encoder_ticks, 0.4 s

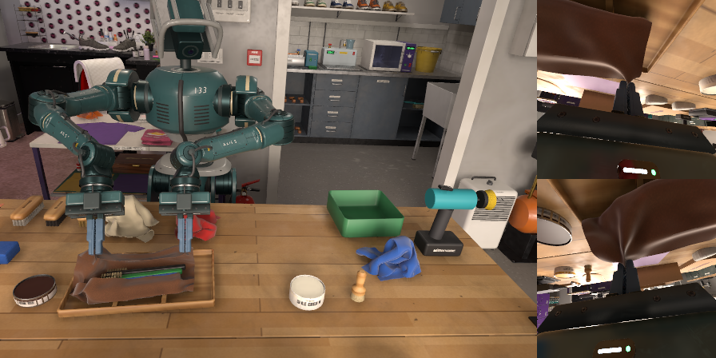R joints 96 21 -104 70 67 -49 51, 696 -89 117, 66 13 -74, -20 98 0, 2. L joints 91 19 -94 73 57 -69 67, 670 95 109, 61 6 -79, -10 99 0, 2. Torso joints 396. Base. Camera 1351 229 604, -90 5 -43, 3 100 6
3136,2288,869,2847,2814,1486,2623,2,3078,2264,975,2876,2698,1264,2813,2,396,0,0,2048

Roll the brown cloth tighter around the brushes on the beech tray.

3159,2352,861,3010,2706,1448,2769,0,3095,2326,955,3057,2611,1222,2941,4,395,0,0,2048
